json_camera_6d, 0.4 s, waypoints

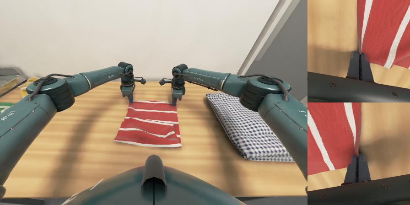R 124 4 651, -1 73 69, 8 -68 73, 3. L -140 -11 667, 0 74 67, -8 67 -74, 3. Base. Head 0 43. Camera 1281, 0 -73 -68
{"right": {"position": [0.124, 0.004, 0.651], "rotation": [-0.997, -0.062, 0.049, 0.078, -0.684, 0.725], "gripper": 0.003}, "left": {"position": [-0.140, -0.011, 0.667], "rotation": [0.997, 0.055, -0.062, -0.082, 0.673, -0.735], "gripper": 0.003}, "base": [0.000, 0.000, 0.000], "head": [0.001, 0.752]}

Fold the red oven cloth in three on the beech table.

{"right": {"position": [0.124, 0.004, 0.648], "rotation": [-0.997, -0.064, 0.050, 0.080, -0.681, 0.728], "gripper": 0.000}, "left": {"position": [-0.142, -0.009, 0.663], "rotation": [0.997, 0.048, -0.059, -0.076, 0.669, -0.739], "gripper": 0.001}, "base": [0.000, 0.000, 0.000], "head": [0.002, 0.752]}
